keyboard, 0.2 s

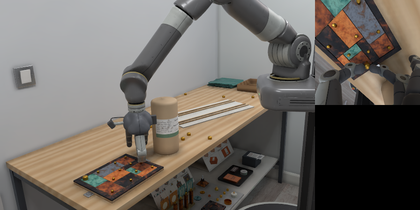R -86 473 965, 0 100 0, -17 0 99, 9, tips 0 -18 158, 30 115 164, 0 15 160, -30 116 164. Base. Camera 510, -2 28 96, 100 5 0

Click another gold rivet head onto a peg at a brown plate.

> f1 s1 x4 middle 0 -1 0
